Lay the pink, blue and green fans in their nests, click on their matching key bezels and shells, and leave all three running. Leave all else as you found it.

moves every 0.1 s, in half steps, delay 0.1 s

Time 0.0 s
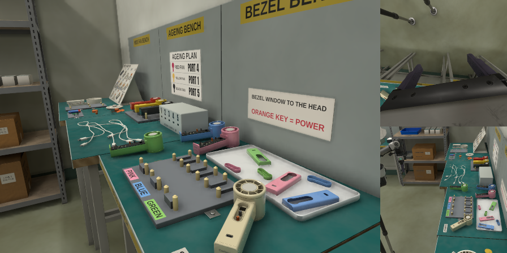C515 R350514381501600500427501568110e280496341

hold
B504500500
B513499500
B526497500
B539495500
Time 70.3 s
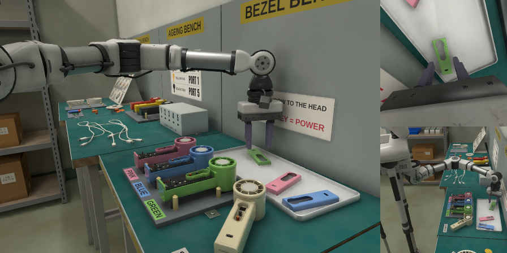C515 R545564423500600500400500490046e455496428

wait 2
R500504500
R500512500
R500526500
R500536502
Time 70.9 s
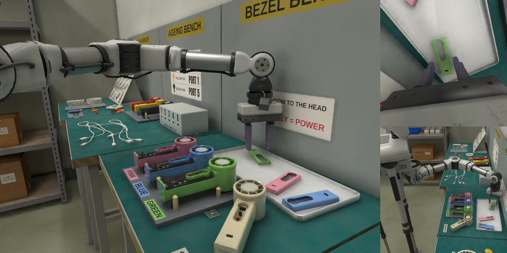C515 R545566423500600500401500490046e455496429

R500532502
R500520500
R500510500
hold
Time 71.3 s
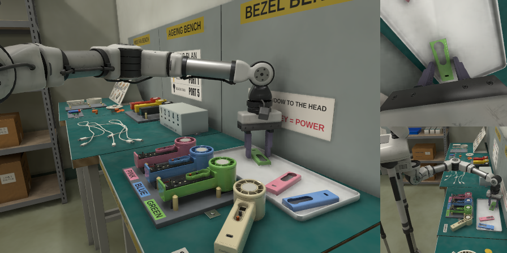C515 R545571423500600500401500490046e455499429

hold
R500498500502500500476
R500500500
hold
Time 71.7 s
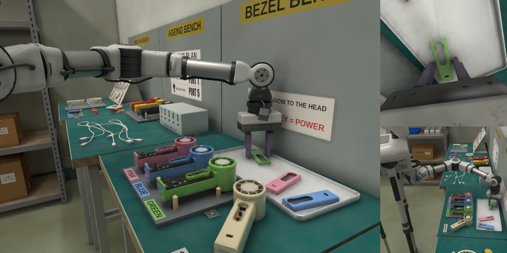C515 R545571423500600501401500490046e456500429

hold
hold
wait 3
R498494496500498500500
R494484492500492500500
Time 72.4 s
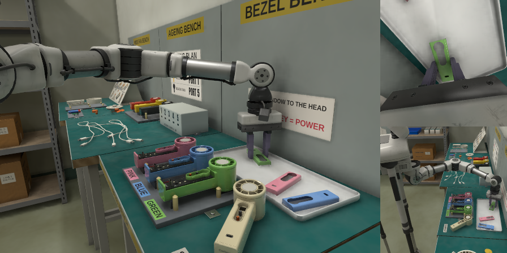C515 R545572423500600501401500490033e456500428

R482464480500480500500
R468444466500468500500
R453430451502452502500
R445426439502440502500
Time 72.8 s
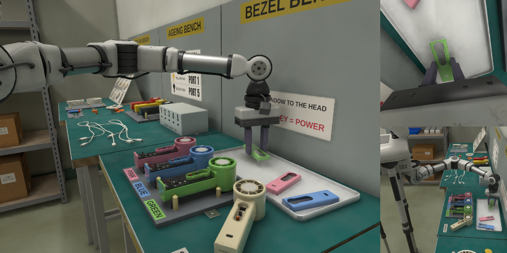C515 R542565420500600501403500477033e452495430

R439430433502434504500
R437436429500432502500
R437456429500430502500
R437476429500430504500e472472504
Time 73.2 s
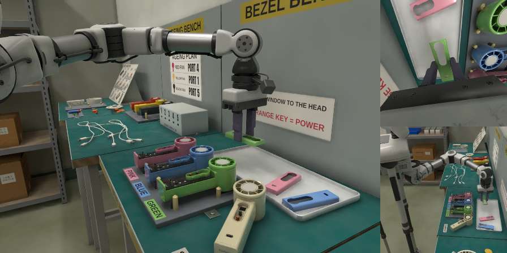C515 R530551407499600502421500438033e445485432

R437492429500430504500e476482504
R437500429500430504500
R437502431500430504500
R437500431500430504500
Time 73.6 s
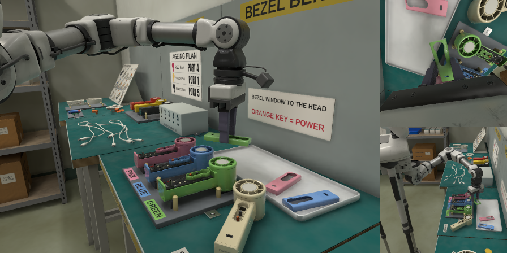C515 R517548392496600501460500408033e440480433

R437500429500432502500
R437502431500432502500
R441506435500434502500
R447510441500438502500
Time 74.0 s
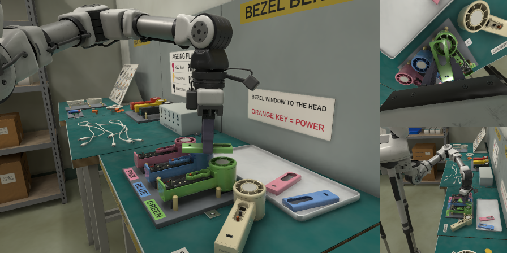C515 R505548378495600499506500400033e436474432

R457520450498450502500
R470528464498464502500
R484524480498480502500
R492516492
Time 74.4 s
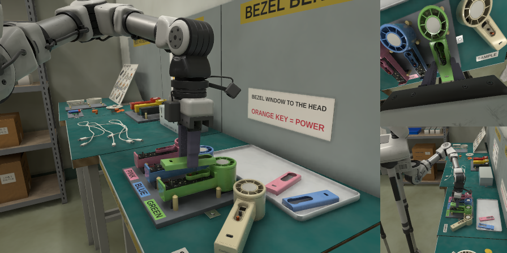C515 R496551368494600497541499409033e436471431

R498508498500498500500
hold
hold
hold
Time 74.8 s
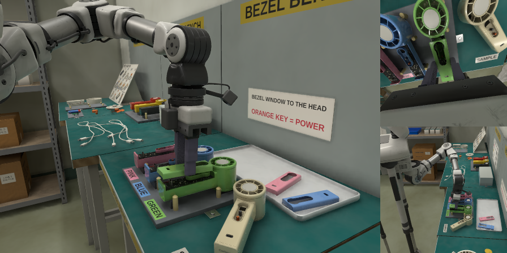C515 R495553367494600496544499410033e437471431

R502506502
R504514504
R506518504
R506516502502500498500
R504516500504498492500
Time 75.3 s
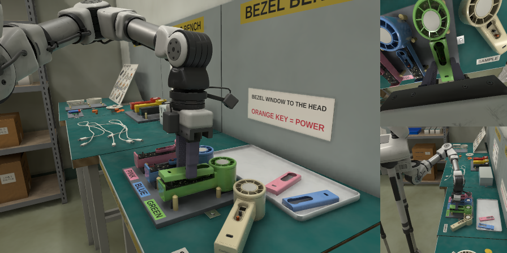C515 R495556367494600497544500410033e438472431

R500516500508496486500
R498510502506498488500
R500504500504502492500
R500502500502506498500
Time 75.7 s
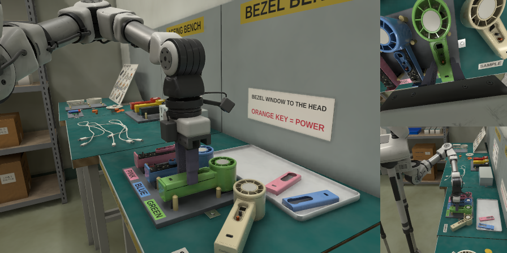C515 R496558367501600500545500411033e437472431

R500504500500506500500
R500506502498502502500
R500510500498498502500
R500514500
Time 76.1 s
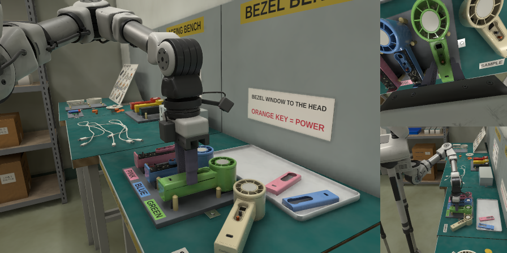C515 R496558367502600500543500410033e437472431

R500516500
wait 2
R500508500
R498500500
R498500502500502500500
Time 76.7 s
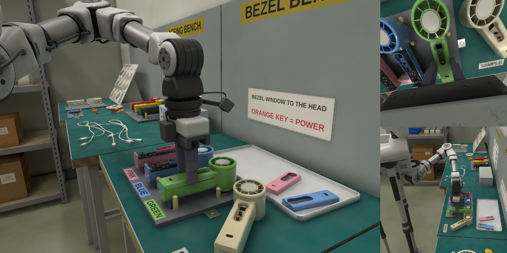C515 R496558367501600500544500410033e437472431

R498502502500504500500
R500502500500502498500
R500502500500498498500
R500502500500494500500
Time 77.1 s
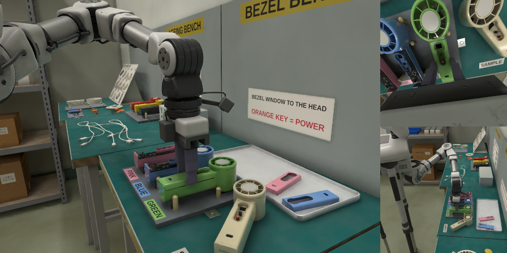C515 R496558367502600500543499410033e437472431

R500504500500492500500
R500510500500498500500
R500516500500502502500
R500522500500504502500e508518504
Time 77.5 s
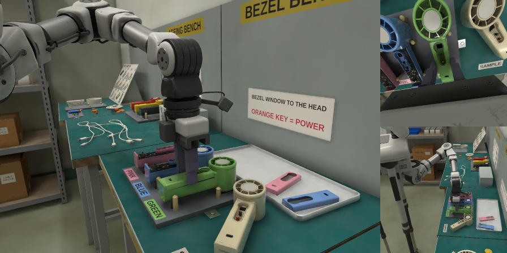C515 R496558367502600500545499411033e437472431

R500526500
R500528500
hold
hold
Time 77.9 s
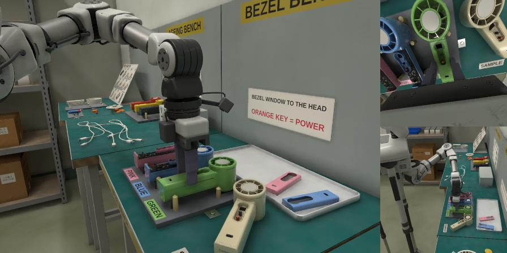C515 R496559367501600500544500410033e437473431

R500514500
R500504500500500502500
R500496500
R500492500
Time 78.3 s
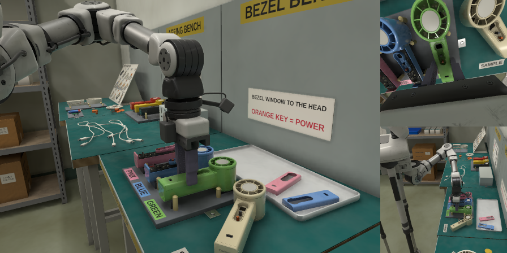C515 R496559367501600500544500410033e437473431

R500492500
hold
hold
R500502500
R500506500500500500513
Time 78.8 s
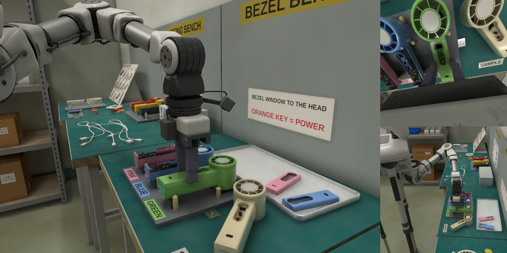C515 R496558367500600500544500410033e437472431

R500508500
hold
hold
hold
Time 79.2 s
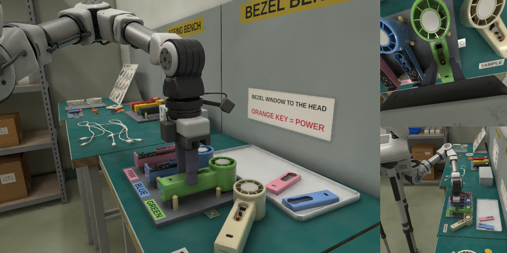C515 R496559367500600500544500410033e437473431

hold
hold
hold
R500492500
R500482500500500500493
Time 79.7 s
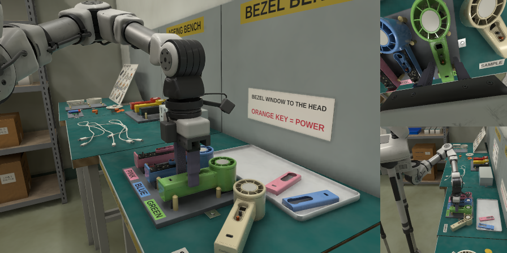C515 R496559367500600500544500410046e438473431

R504466500e494508504
R510460498e498520508
R530470498500502500500e518522502
R552486495500506500500
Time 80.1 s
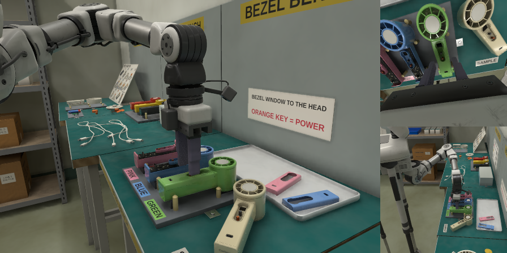C515 R497552367500600500544500410039e436474432

R576494493500508500500
R592498493500508500500
R602500491500510500500
R606500491500510498500
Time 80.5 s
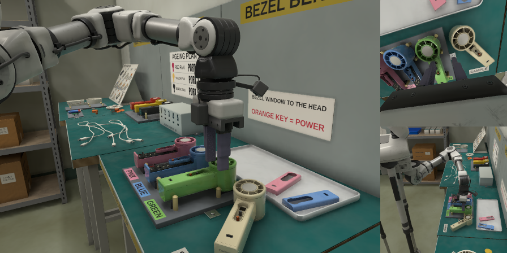C515 R513551366500600500539500408039e447476429

R606500491500510498500
R606504493500510498500
R604520493500510500500
R602536493500510498500
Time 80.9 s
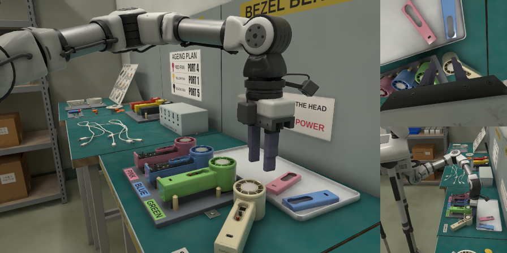C515 R534552364500600500532500405039e462479421

R590550493500508498500
R574556493500506498500
R548544495500504498500
R526526498
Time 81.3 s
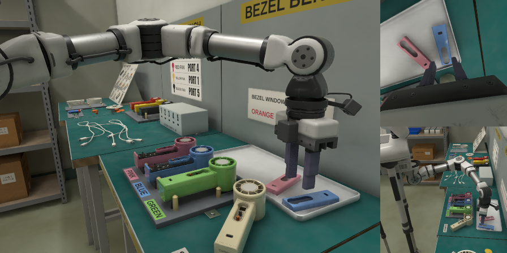C515 R551562363500600500527500404039e475487413

R510510502
hold
hold
hold
R500506500
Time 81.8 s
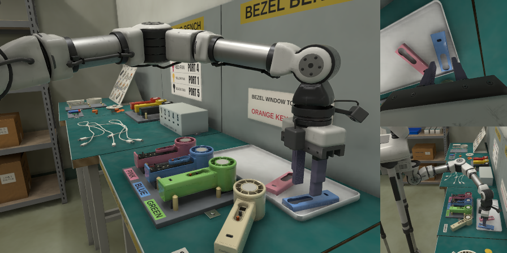C515 R553564363500600500527500404039e478489411

R500514500
R500526500
R500534500
R500532500
